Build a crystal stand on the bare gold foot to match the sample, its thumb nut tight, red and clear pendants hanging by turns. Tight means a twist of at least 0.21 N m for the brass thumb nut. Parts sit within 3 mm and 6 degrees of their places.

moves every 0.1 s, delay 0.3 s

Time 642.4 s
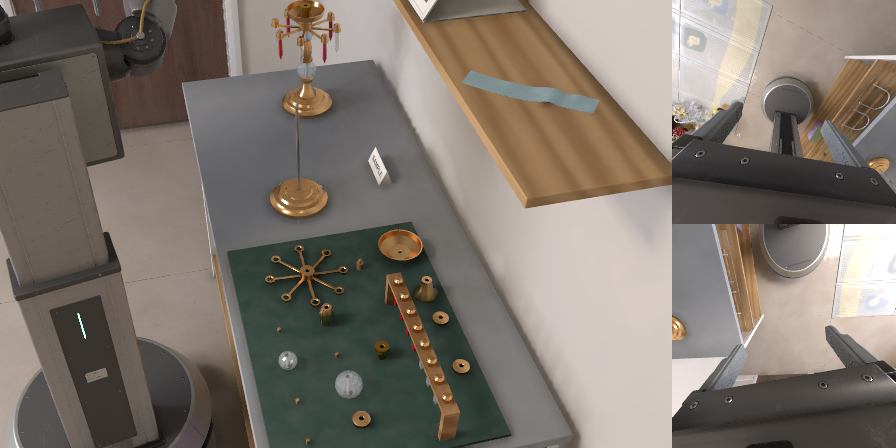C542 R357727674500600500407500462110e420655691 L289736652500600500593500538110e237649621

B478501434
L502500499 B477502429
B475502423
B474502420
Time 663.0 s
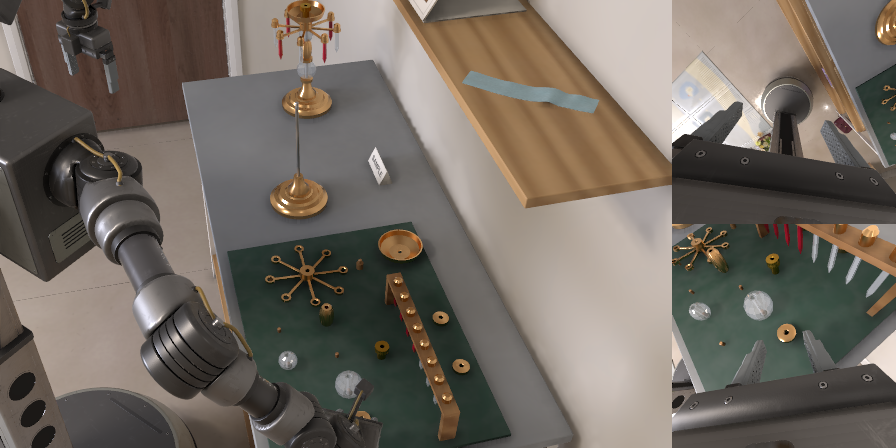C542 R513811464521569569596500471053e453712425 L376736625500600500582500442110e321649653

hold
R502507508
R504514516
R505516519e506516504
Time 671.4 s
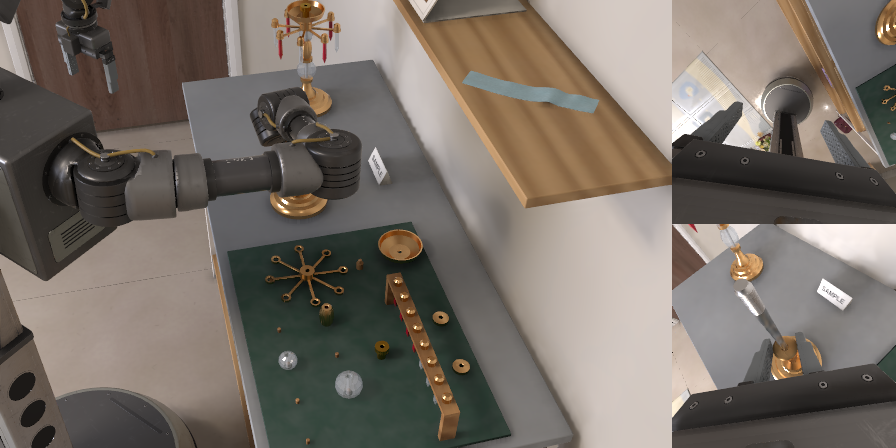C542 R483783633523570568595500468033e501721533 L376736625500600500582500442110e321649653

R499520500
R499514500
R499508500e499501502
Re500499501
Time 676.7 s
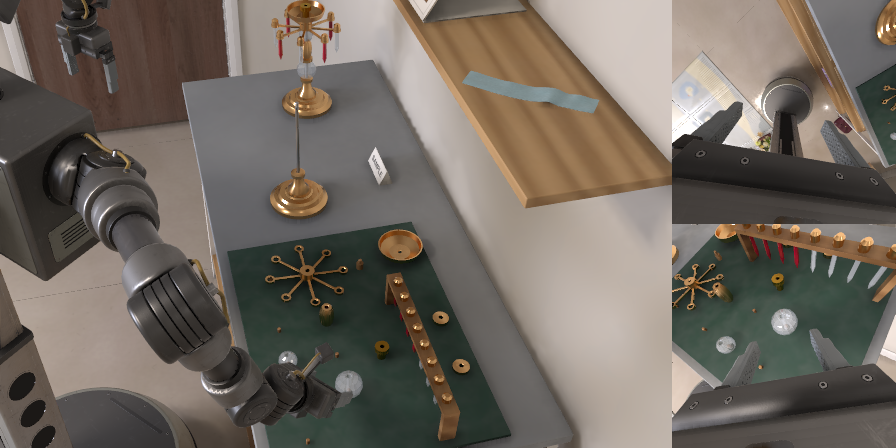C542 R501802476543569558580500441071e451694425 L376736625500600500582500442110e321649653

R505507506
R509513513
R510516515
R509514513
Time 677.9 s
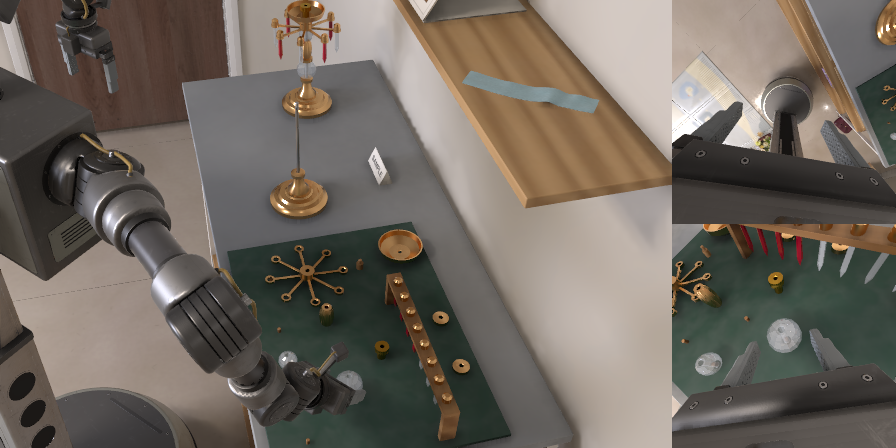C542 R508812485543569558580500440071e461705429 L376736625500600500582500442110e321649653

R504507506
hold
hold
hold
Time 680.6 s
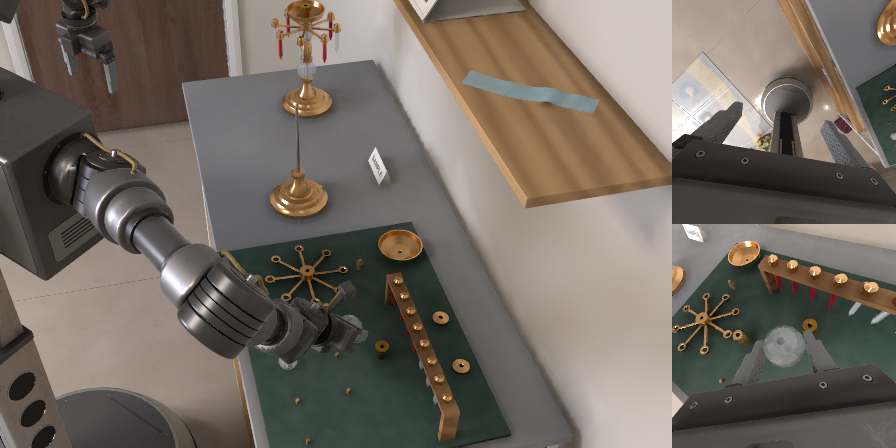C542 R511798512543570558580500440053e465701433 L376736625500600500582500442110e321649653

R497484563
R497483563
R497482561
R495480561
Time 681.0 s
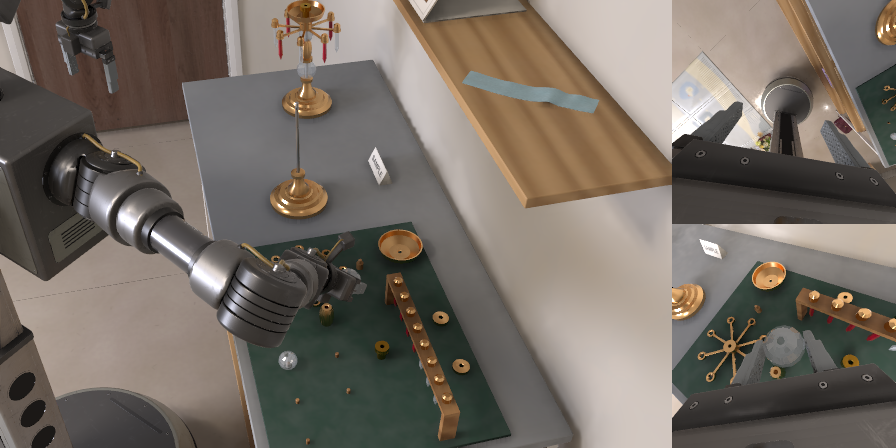C542 R511791540543570558580500441053e479708445 L376736625500600500582500442110e321649653

R493477560
R490472558
R488468554e527502565
R485464551
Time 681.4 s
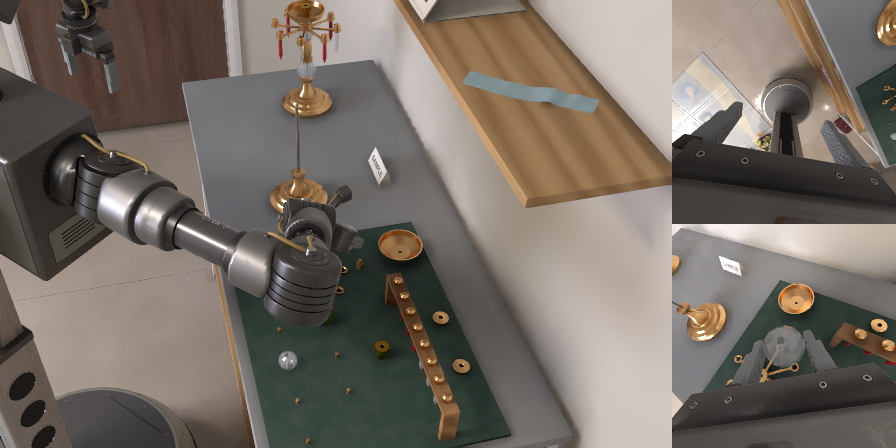C542 R510785561543569558580500441053e489714457 L376736625500600500582500442110e321649653

R485460549
R484459547
R483459547e507465572
R482461548e499450567
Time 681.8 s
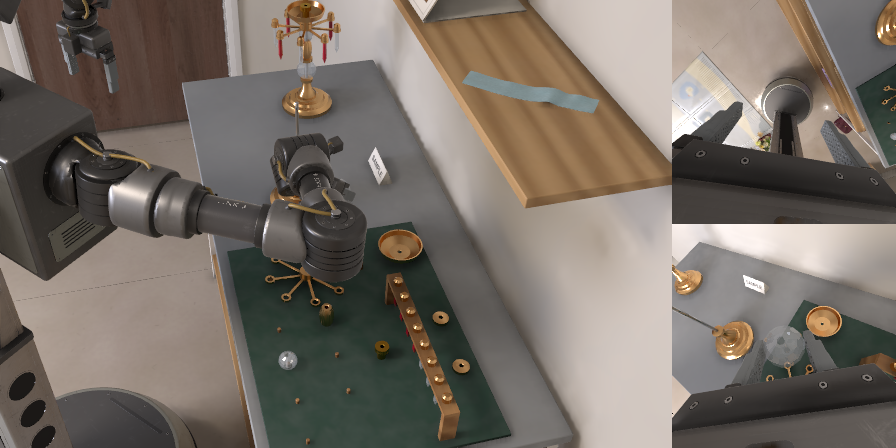C542 R505771583542569558581501441053e501716482 L376736625500600500582500442110e321649653

R481462548e490439562
R478466549e482438559
R475470550e475442559
R473478550e472455557
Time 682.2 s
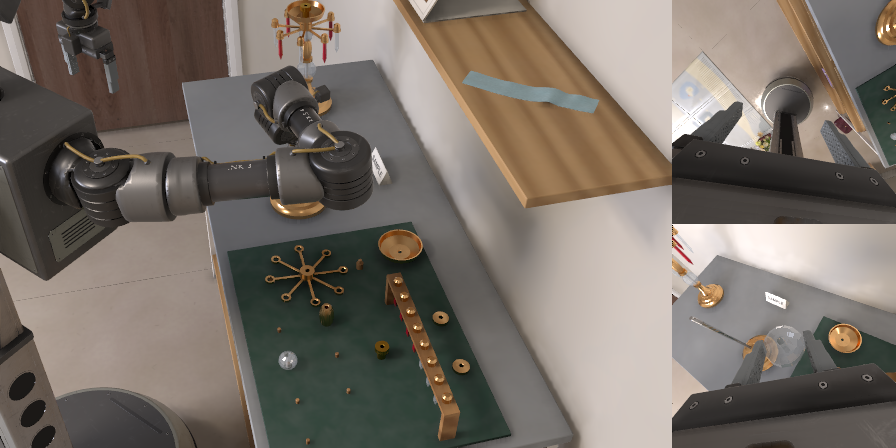C542 R499756602543569558580500441053e504704510 L376736625500600500582500442110e321649653

R473486548e473472554
R477494538
R483498527
R490500514
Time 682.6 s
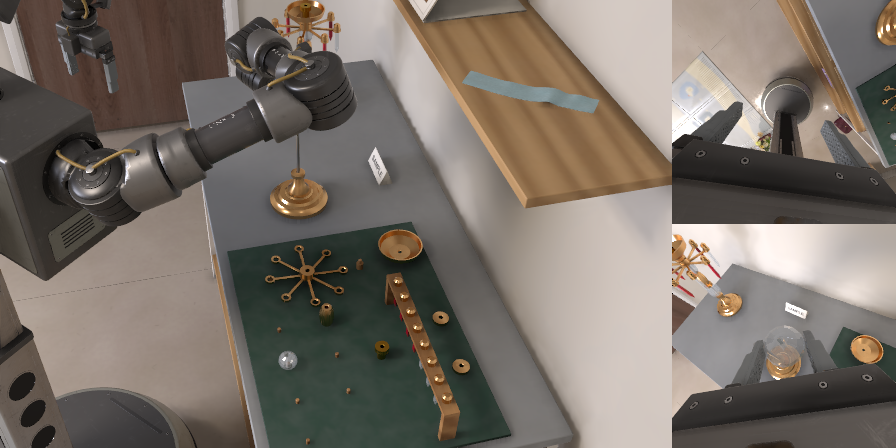C542 R490745623543570558580500440053e496681533 L376736625500600500582500442110e321649653

hold
hold
hold
hold
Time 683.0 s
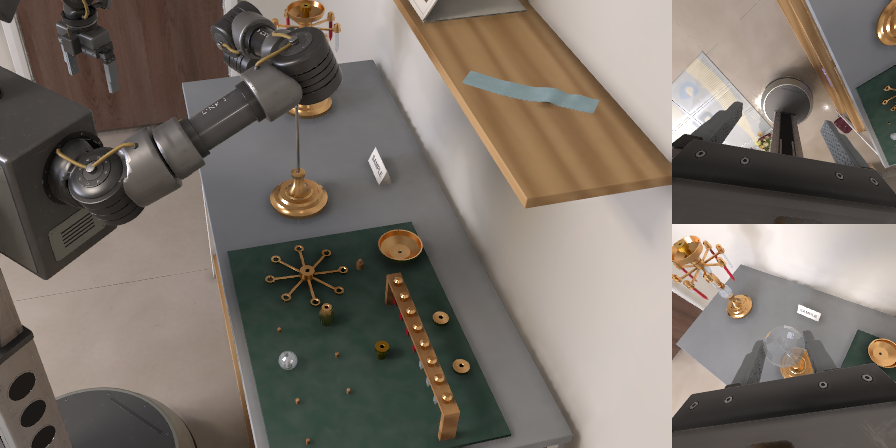C542 R484744633543570558580500440053e490678547 L376736625500600500582500442110e321649653

hold
hold
hold
hold
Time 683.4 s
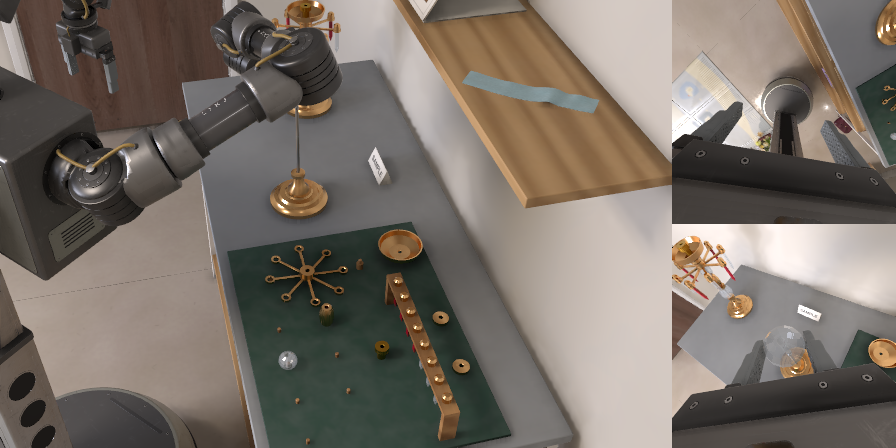C542 R484744632542570558580500441053e490678547 L376736625500600500582500442110e321649653

R500504499
R500508500
R500511500
R500509500
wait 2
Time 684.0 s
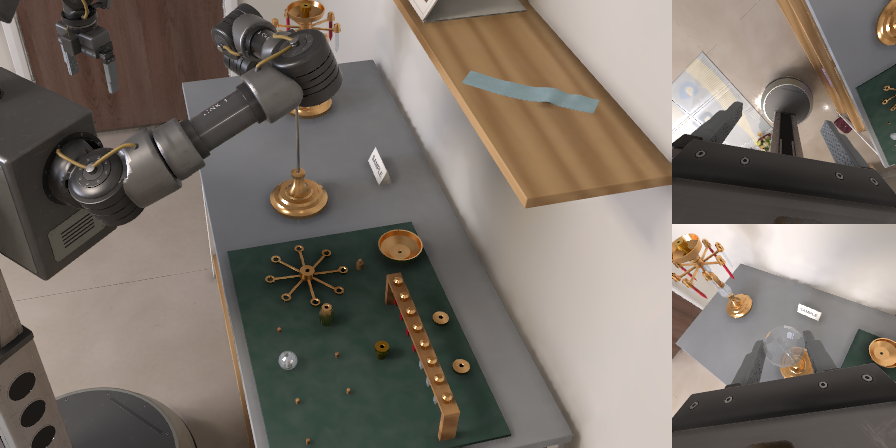C542 R484746632542570558580500441053e491679547 L376736625500600500582500442110e321649653

hold
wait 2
R500510500
R500522500
R500535500
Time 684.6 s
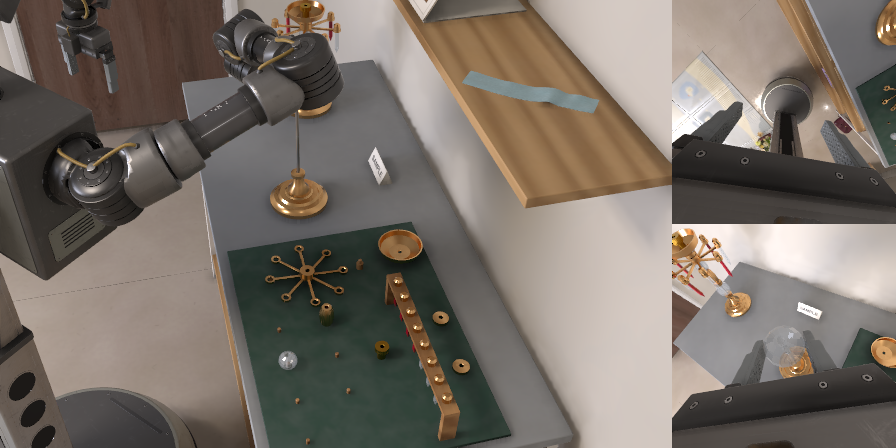C542 R484749632542570558580500441053e491681548 L376736625500600500582500442110e321649653

R500540500e502524510
R500544500
R500545500
R500545500500500500500
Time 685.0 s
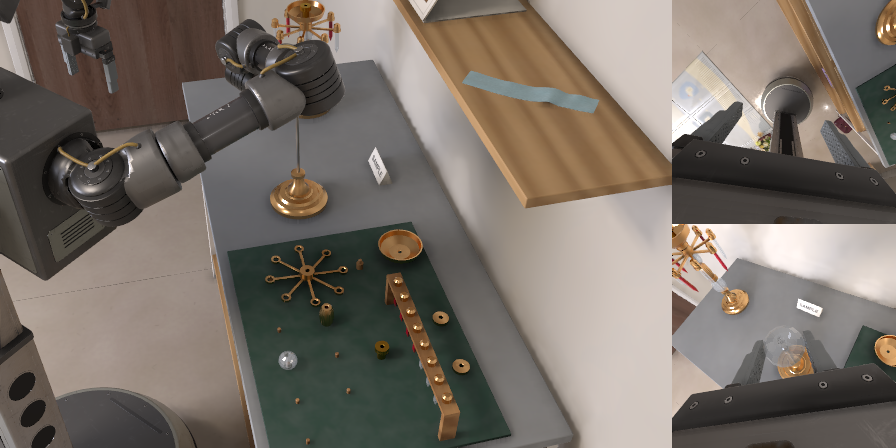C542 R484756632543570558580500441053e492686549 L376736625500600500582500442110e321649653

R500544500
R500543500
R500542500e501528503
R500535500
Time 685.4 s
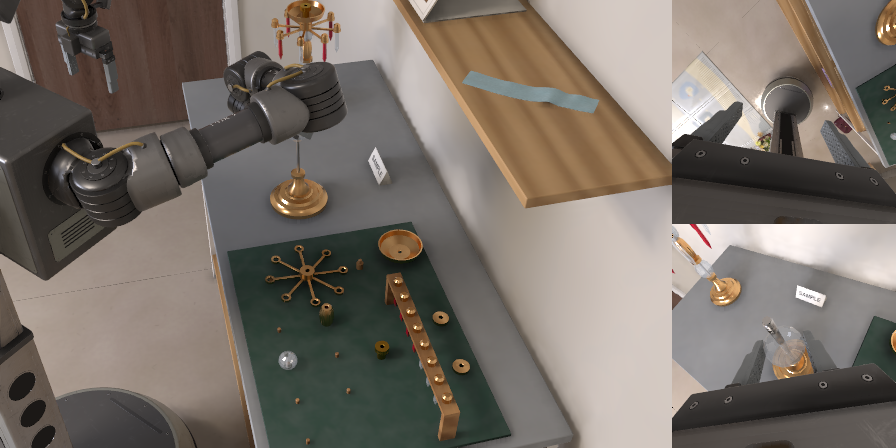C542 R484776632543570558580500440053e494702552 L376736625500600500582500442110e321649653

R500526500
R499517500
R500512500
R499506500
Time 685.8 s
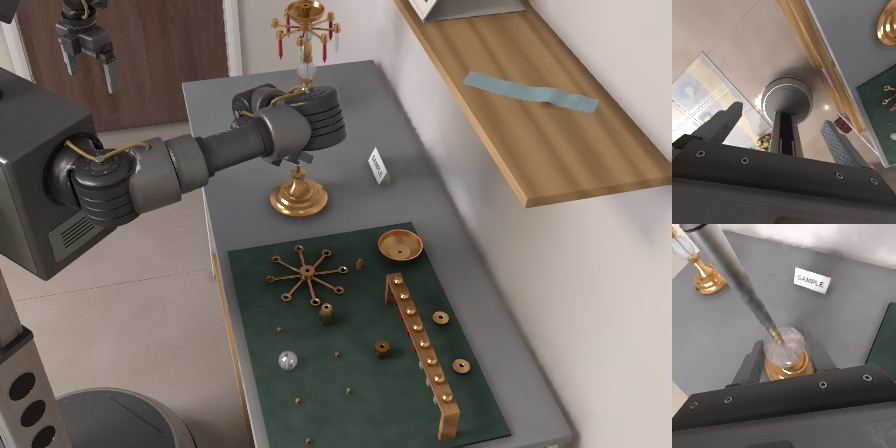C542 R484791632543570558580500440053e494710553 L376736625500600500582500442110e321649653

hold
hold
hold
R500503500500500500515
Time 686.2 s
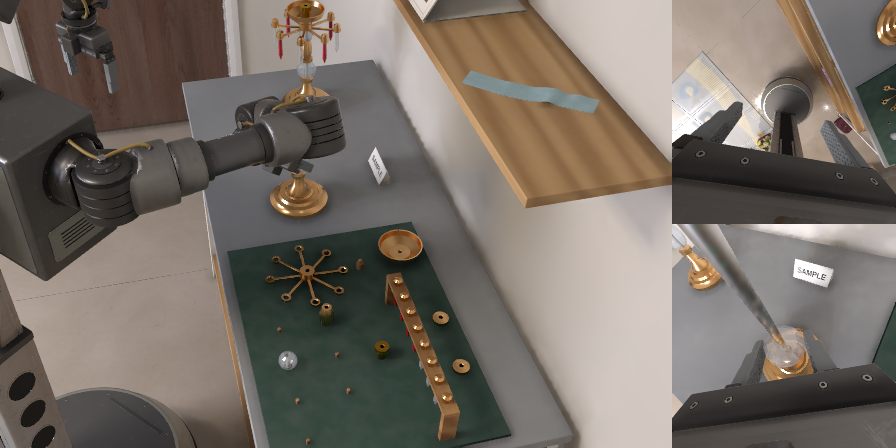C542 R484796632543569558580500440053e494714553 L376736625500600500582500442110e321649653

hold
hold
hold
hold
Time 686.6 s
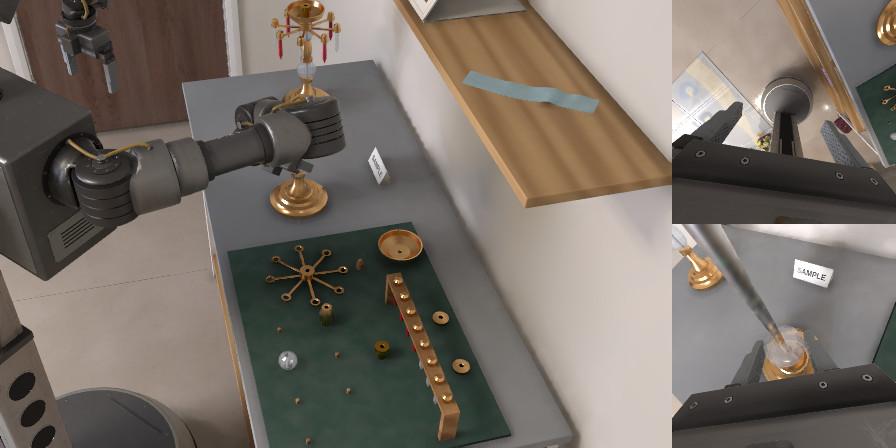C542 R484796632543569558580500440061e494714553 L376736625500600500582500442110e321649653

hold
hold
R495491493
R491483486
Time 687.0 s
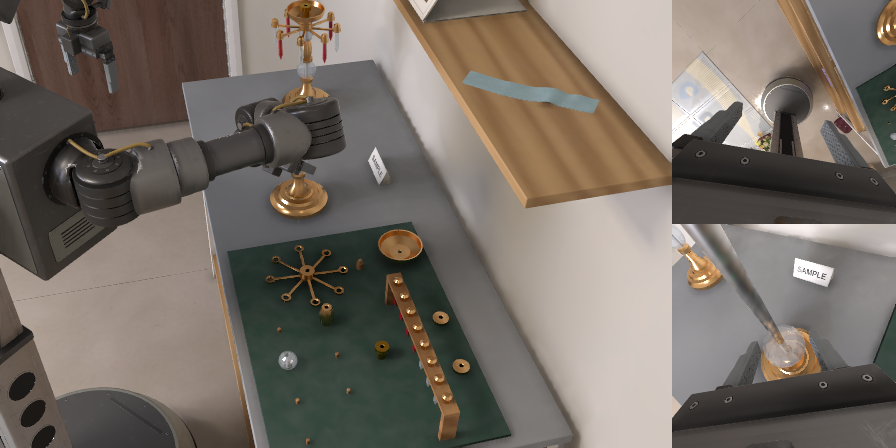C542 R484797632543569558580500440068e494714553 L376736625500600500582500442110e321649653

R488477480
R489477476499501500500
R498479471498502501500e503478492
R510484466496503502497
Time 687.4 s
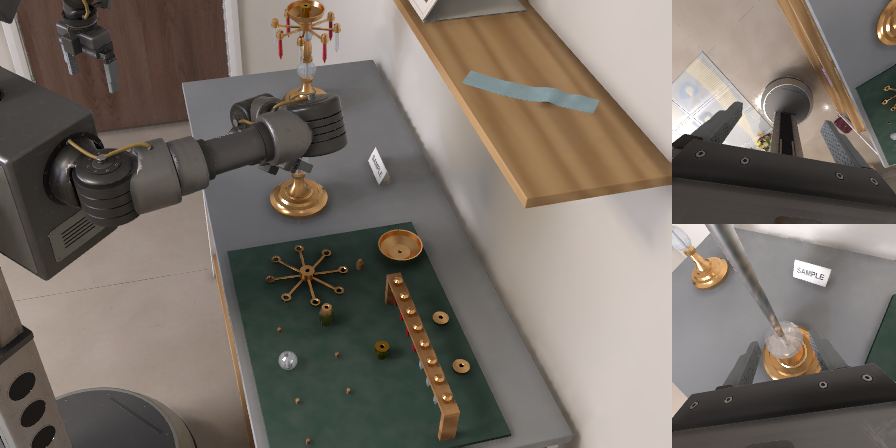C542 R482793629543569558580500440068e494712553 L376736625500600500582500442110e321649653

R525491459494504504500
R536496454493505505500
R543500453493505506500
R545503454493506506497e516500437
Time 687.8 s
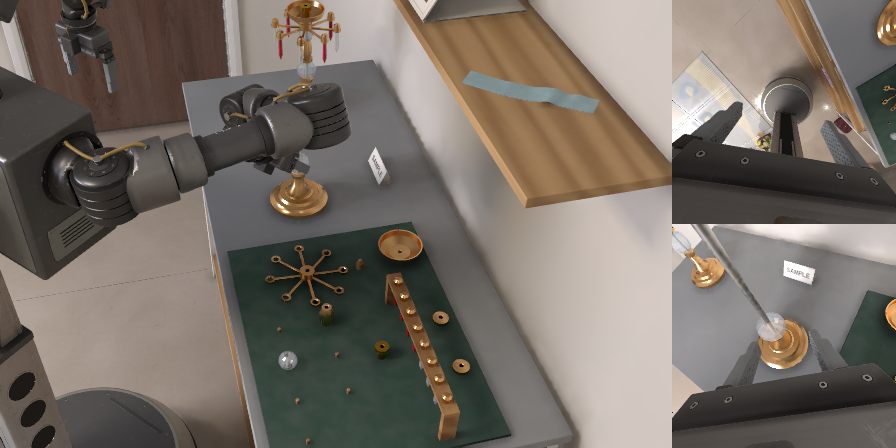C542 R482785617543572555579500438065e496705549 L376736625500600500582500442110e321649653

R546505457493506506500e510500440
R547506458493506506500e506502442
R548509459493505507500e503504447
R548508460493505507497
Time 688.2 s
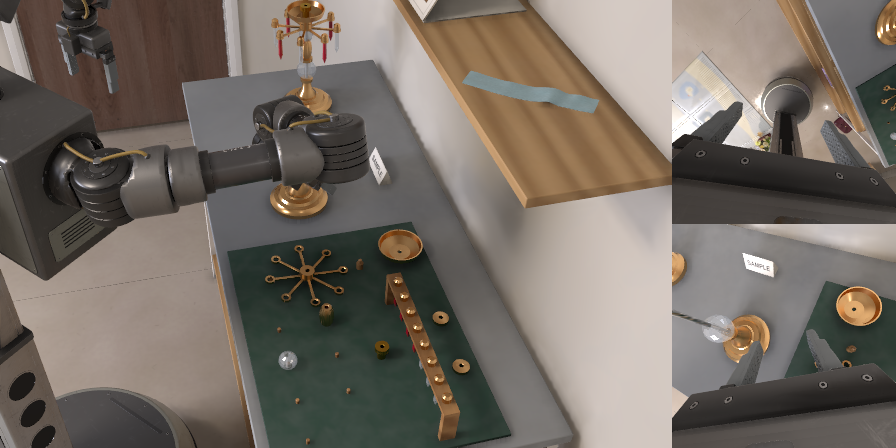C542 R501786596540581543573500432062e504703519 L376736625500600500582500442110e321649653

R550511460492505507500
R550512461492505507500
R549514463493505508500
R548515463493505509496
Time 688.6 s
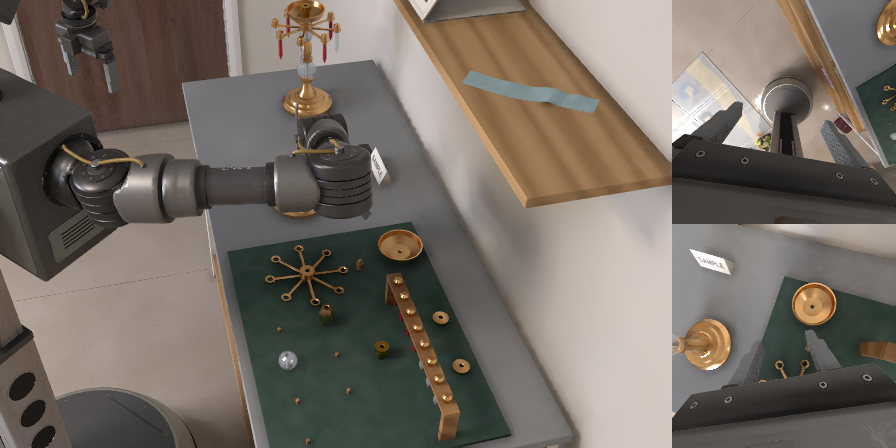C542 R518789581535587534569500428059e504705504 L376736625500600500582500442110e321649653

R547516461492506509500
R544517458491506510500e501501508
R539518456490506511500
R535519453490506512497
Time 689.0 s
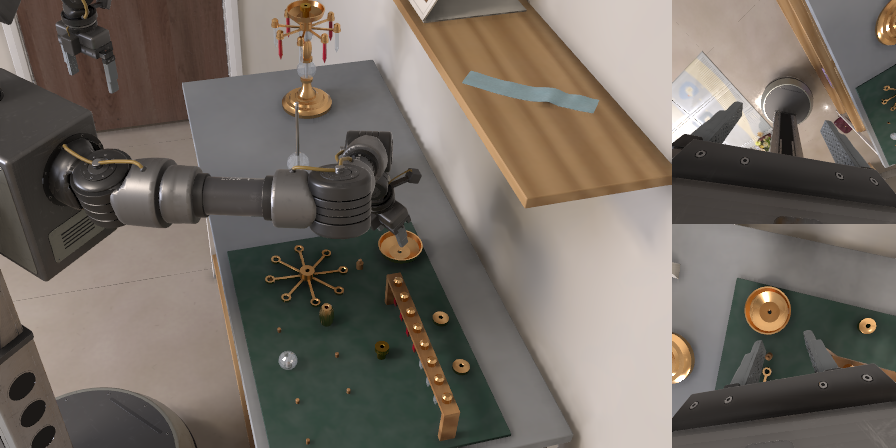C542 R537795566526594522564501423055e504707495 L376736625500600500582500442110e321649653

R530520452492505510500
R525519454494504507500
R517516461496502504500
R511512471
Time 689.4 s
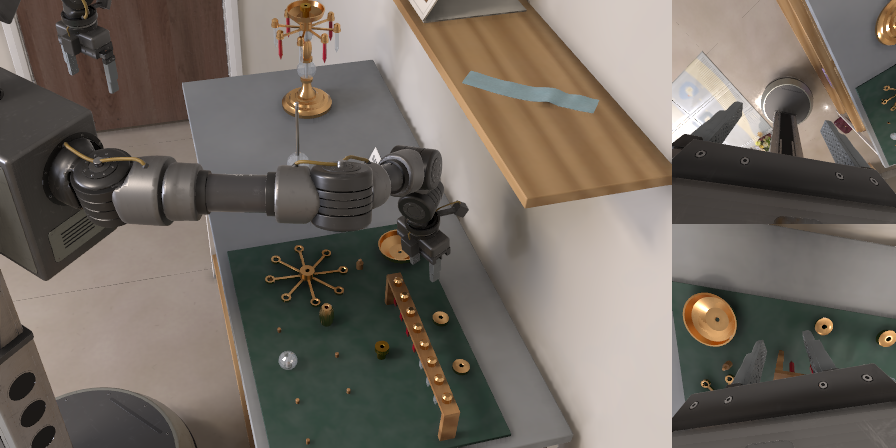C542 R552802547511599509557501418052e504709500 L376736625500600500582500442110e321649653

R505506484
hold
hold
hold
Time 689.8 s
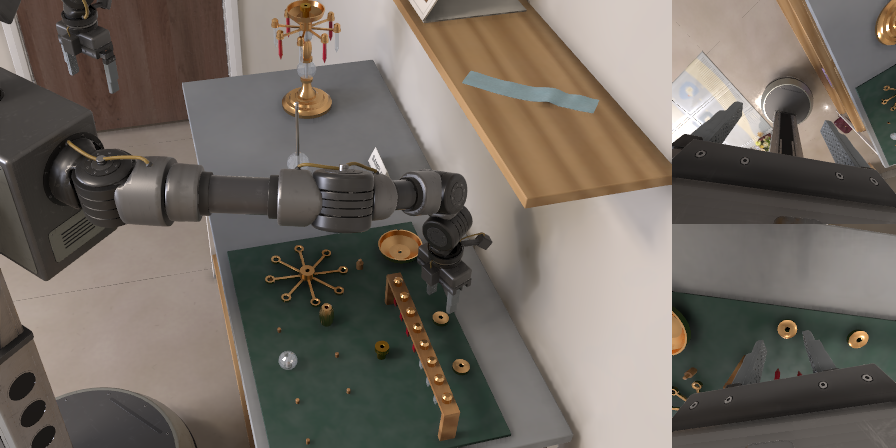C542 R558809533505600504555500417052e505713503 L376736625500600500582500442110e321649653

hold
hold
R501510501
R501519501
R501524502
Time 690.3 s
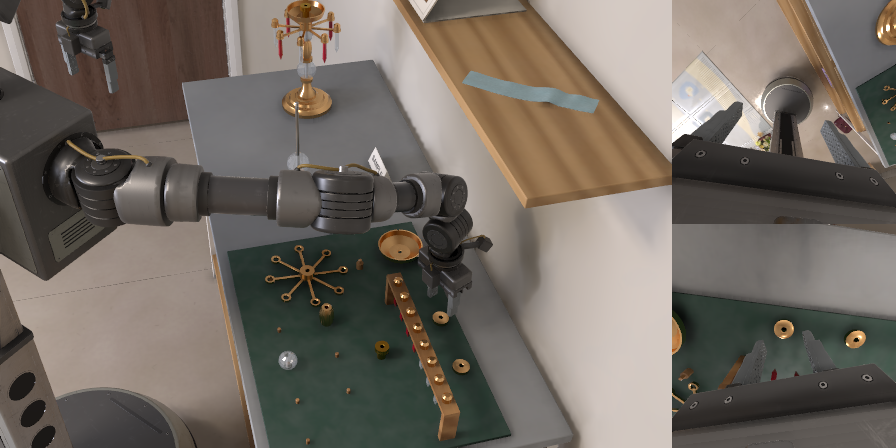C542 R559809532506600504555500417052e505714502 L376736625500600500582500442110e321649653

R502522502
R501520501
R501516500
R500509500
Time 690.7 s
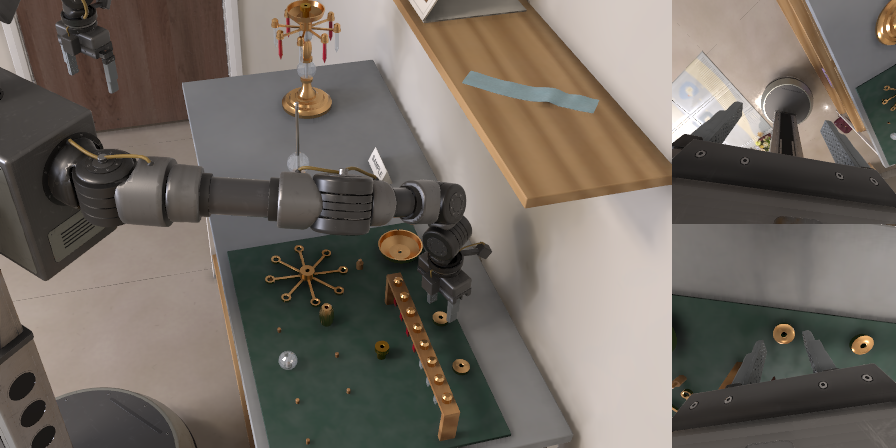C542 R559815533506600504555500417052e505718505 L376736625500600500582500442110e321649653

hold
hold
hold
R500500500500500500460
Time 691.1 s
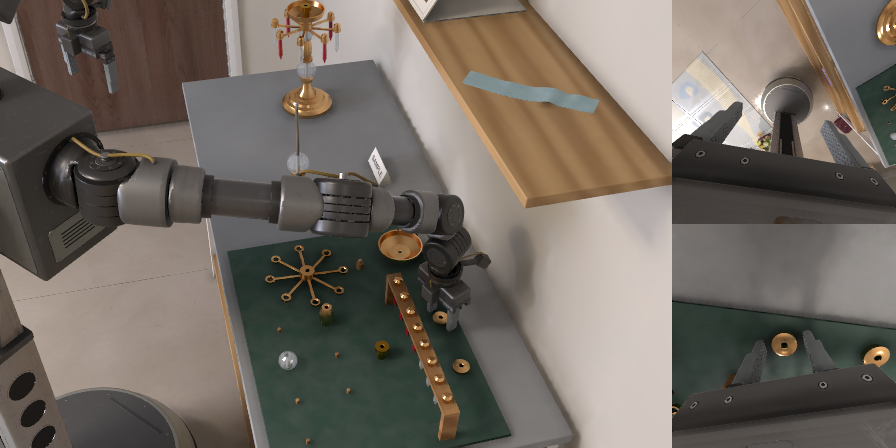C542 R559821533506600504555500417052e504722508 L376736625500600500582500442110e321649653

R500500500500500500460
R500500500500500500460
R500499500500500500464
hold
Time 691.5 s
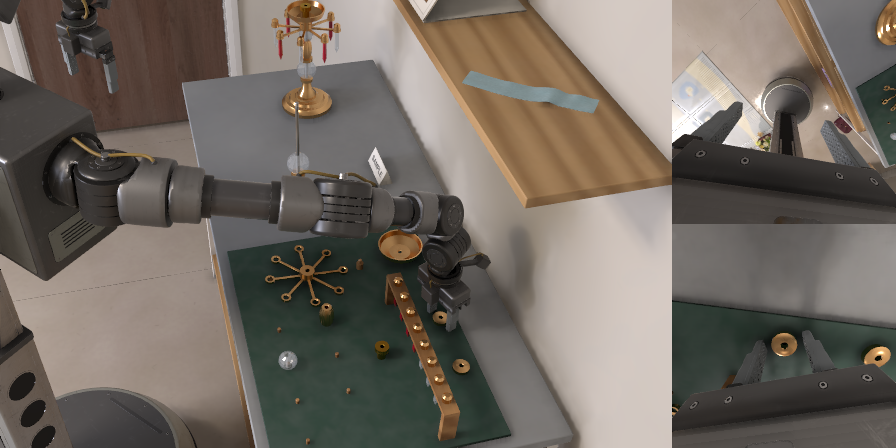C542 R559821533506600504555500417036e504722508 L376736625500600500582500442110e321649653

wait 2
R499489501
R498478502
R495469510
R490466520500499500500
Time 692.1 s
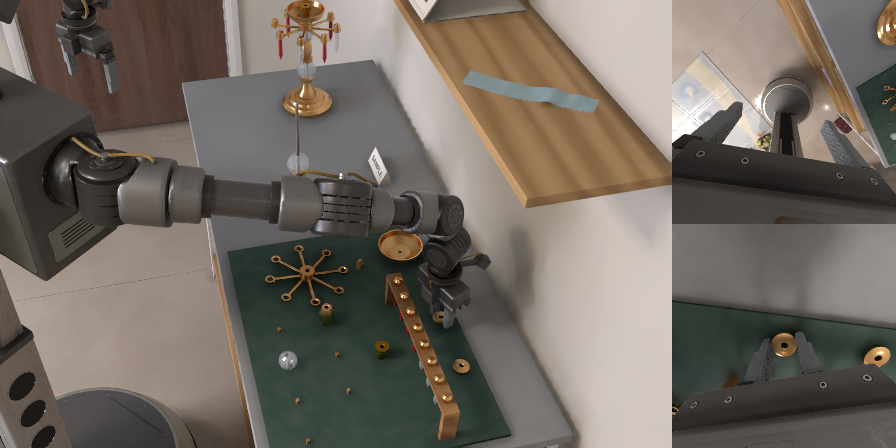C542 R559821533506600504555500417032e504721507 L376736625500600500582500442110e321649653

R484465535500497500500
R479467545499496501500
R475470552499496501500
R473472553500496500500
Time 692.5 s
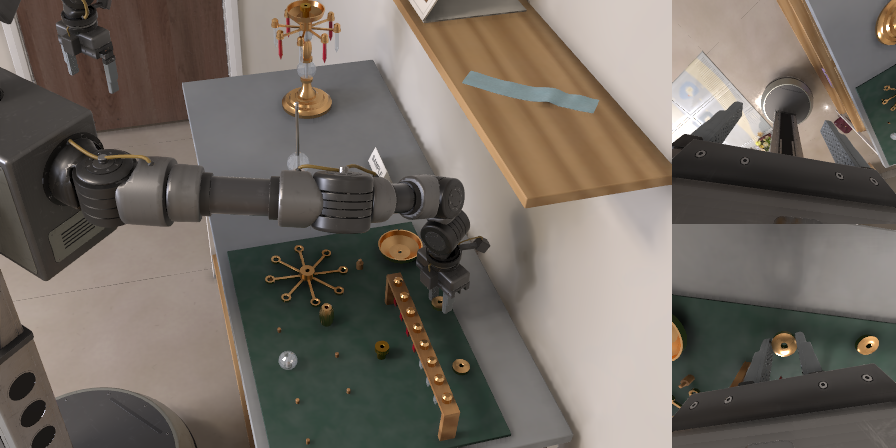C542 R558811537506600504556500417032e505715505 L376736625500600500582500442110e321649653

R471472551500496500500
R469471549500496500500
R467469547500496501500
R465468545500496501500e494478525
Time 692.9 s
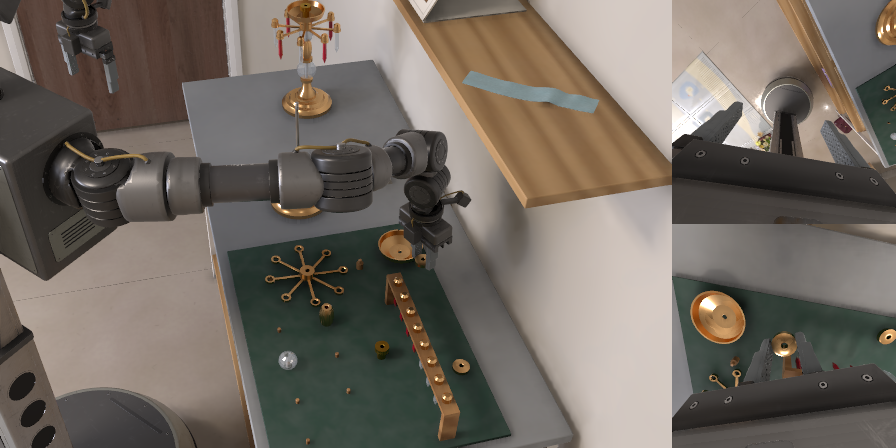C542 R547797559506600504561500421032e505706514 L376736625500600500582500442110e321649653

R462466543500495501500e492473524
R461465539500495500500e491472524
R460463538500496500500e489471523
R460463537500496500500e487471525
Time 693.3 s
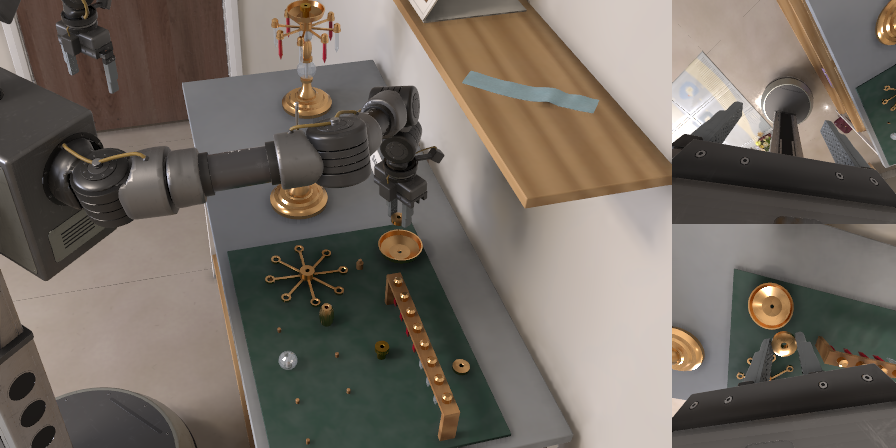C542 R536786576506600505564500424032e503701522 L376736625500600500582500442110e321649653

R460465536500496501500e483468528
R460465537500496501500e481469529
R460466538500497500500e477468532
R459466540500498500500e474471534
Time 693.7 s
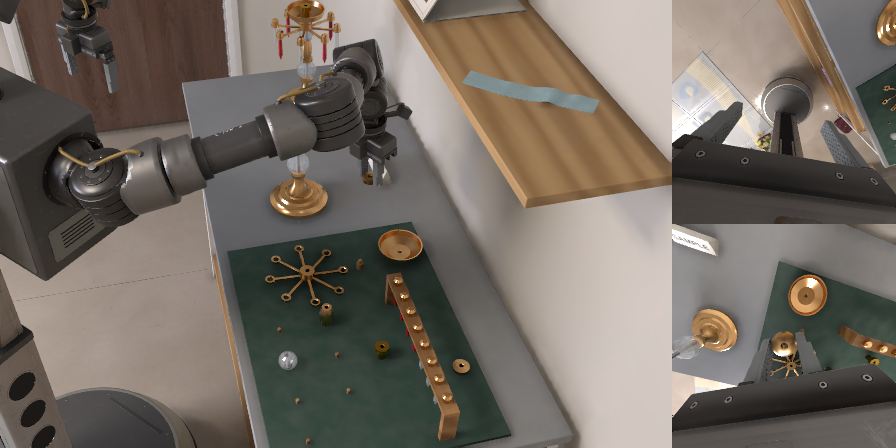C542 R521771592506600505569500428032e499689532 L376736625500600500582500442110e321649653

R459469540500498500500e472477536
R458472542e469479537
R459479543e466482539
R461486542e467488538
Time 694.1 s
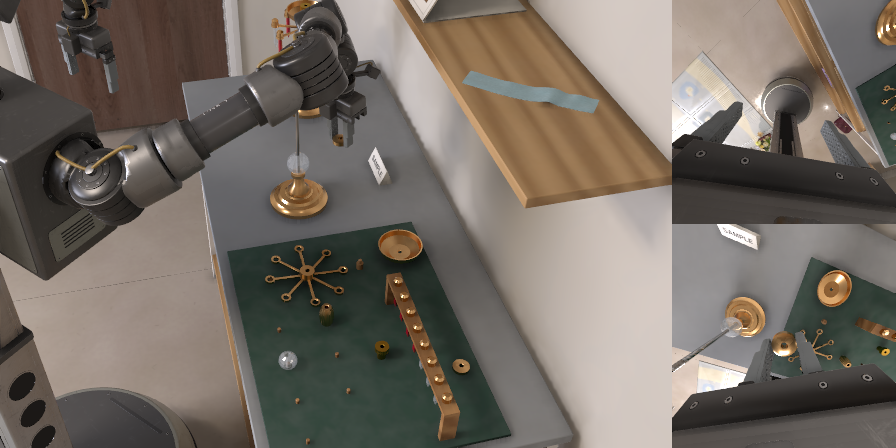C542 R505758607505600505572500431032e491677544 L376736625500600500582500442110e321649653

R469494534
R477498525
R489500512
R497500504
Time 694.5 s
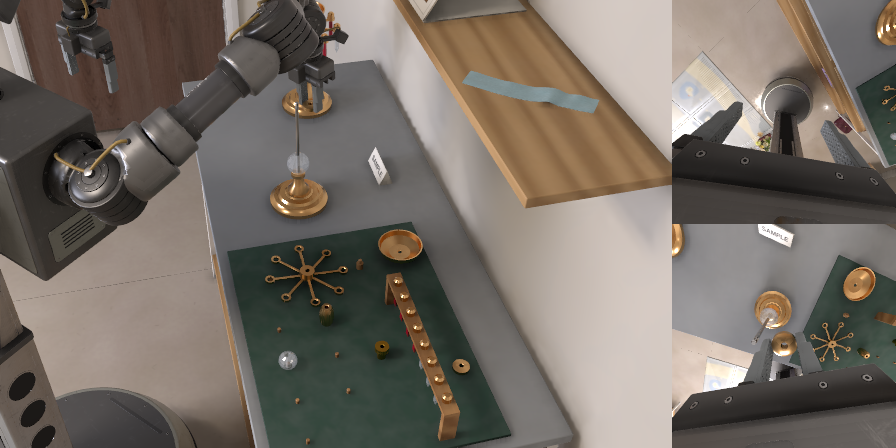C542 R489749624505600505573500432032e478670560 L376736625500600500582500442110e321649653

hold
R500500499
hold
hold
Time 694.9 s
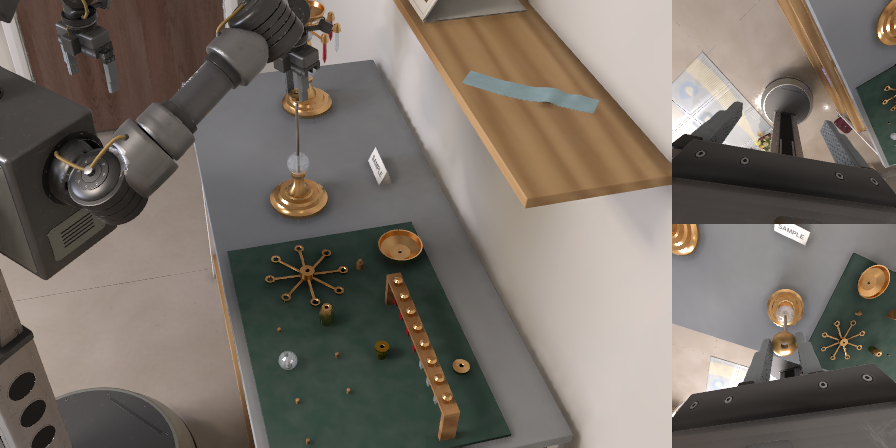C542 R483748631505600505573500432032e473670566 L376736625500600500582500442110e321649653

hold
hold
hold
R500504500
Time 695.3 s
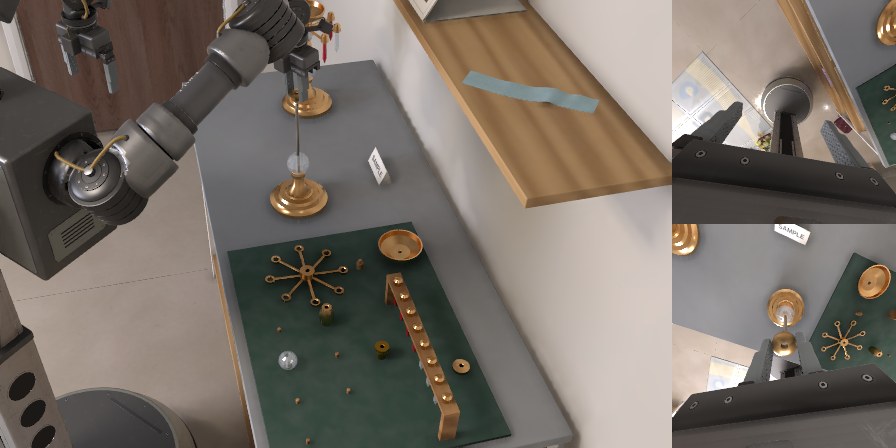C542 R483749631505600505573500432032e473670566 L376736625500600500582500442110e321649653

R500508501
R500511500
R500510500
R500506500
R500503500
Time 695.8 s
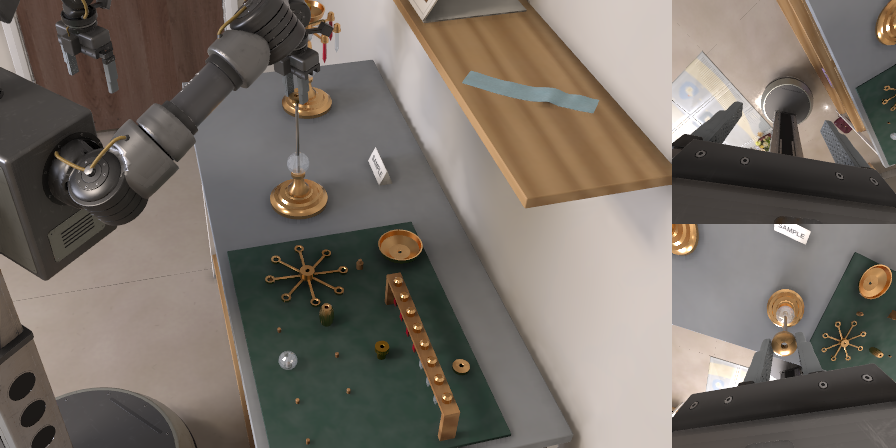C542 R483751631505600505573500432032e474671566 L376736625500600500582500442110e321649653

hold
hold
hold
R500508500502500498500
R500516500504500496500
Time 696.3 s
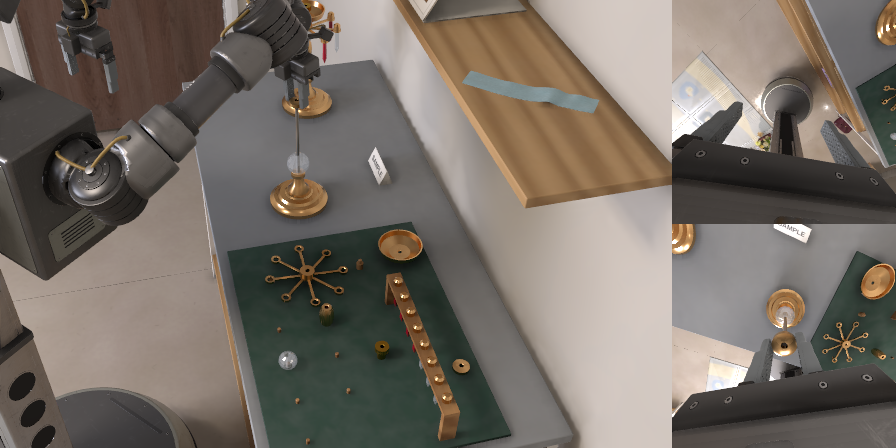C542 R483753631505600505573500432032e474673566 L376736625500600500582500442110e321649653

R501519500508499493500
R501516500512499490500
R501514501515500487500
R501514501515500487500
R501517501514500488500
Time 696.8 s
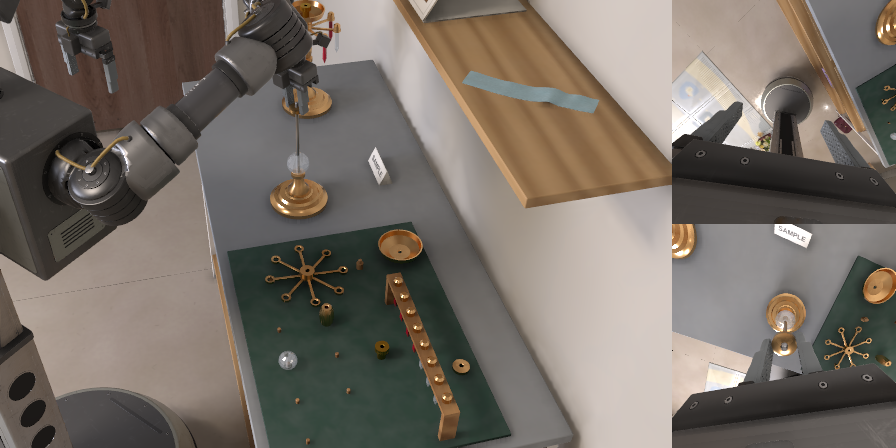C542 R483758631510599510573499432032e478675564 L376736625500600500582500442110e321649653

R501518501514500488500
R501518501514500487500e503509501
R501517501514500487500
R501517501514500488500
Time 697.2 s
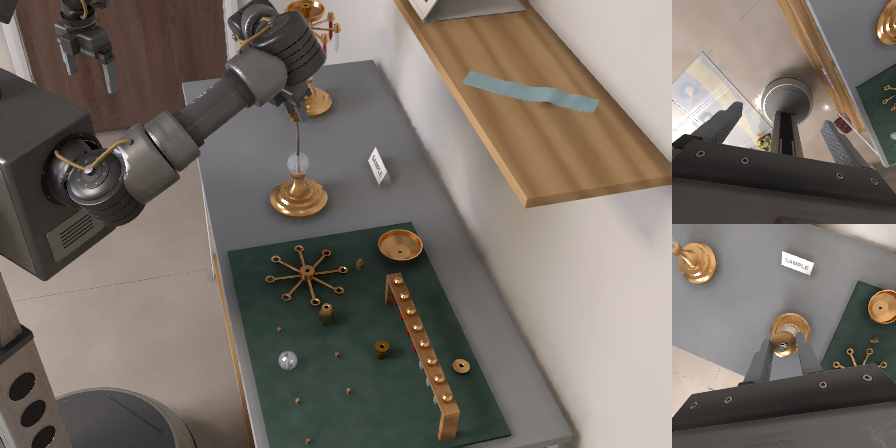C542 R483762631528591530573500432032e484677558 L375736625500600500582500442110e321649653

R500519501513500489500
R500529500508500492500
R500539500503500496500e505538511
R500540500e507540507
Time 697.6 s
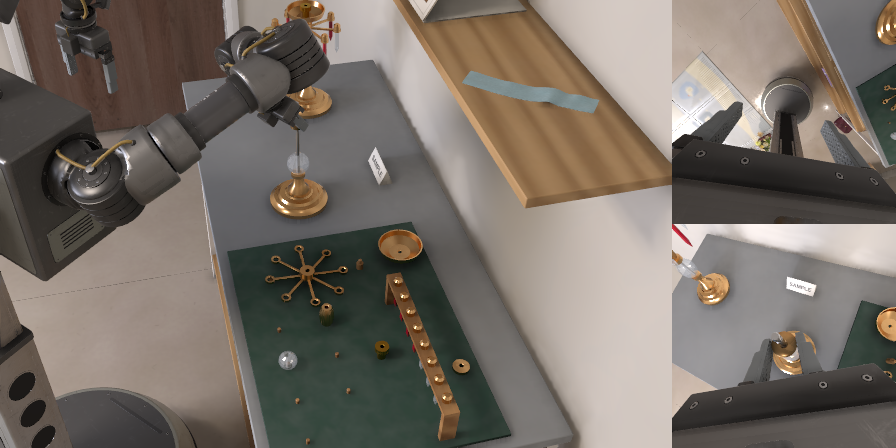C542 R483768631543577547573500432032e485681558 L375736625500600500582500442110e321649653

R500532500
R500522500
R500515500
R500509500
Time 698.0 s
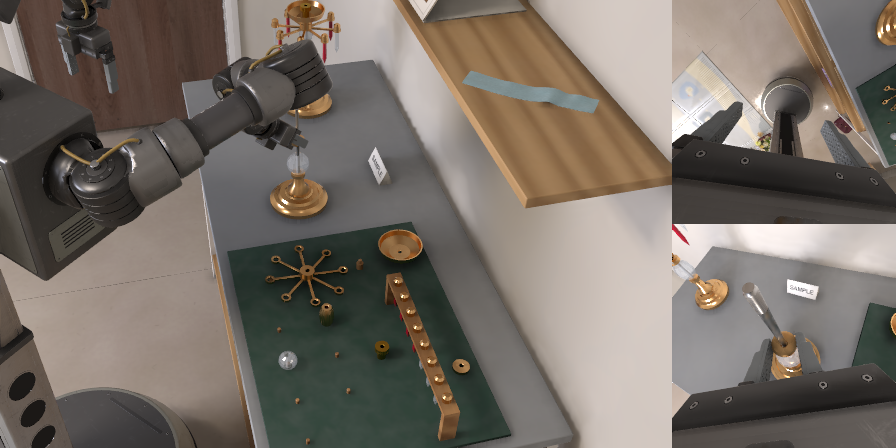C542 R483780631549570552573500432032e486693562 L376736625500600500582500442110e321649653

hold
hold
R500502500500500500517
hold
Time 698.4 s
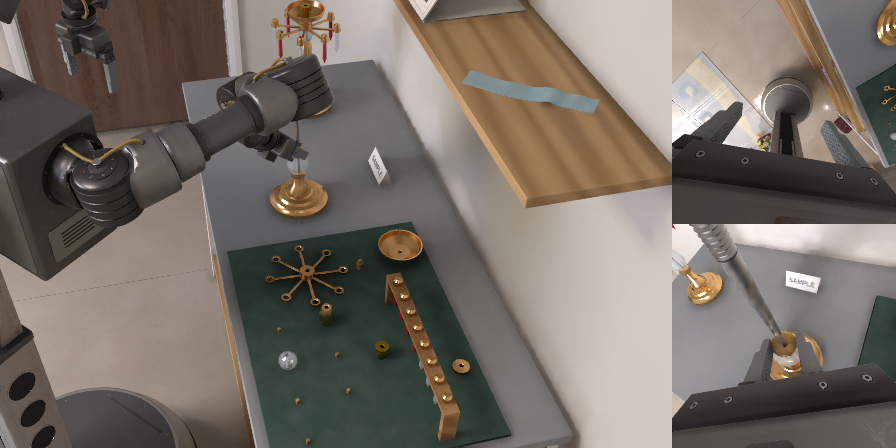C542 R483787632549570552573500432032e487699563 L376736625500600500582500442110e321649653

hold
hold
hold
hold
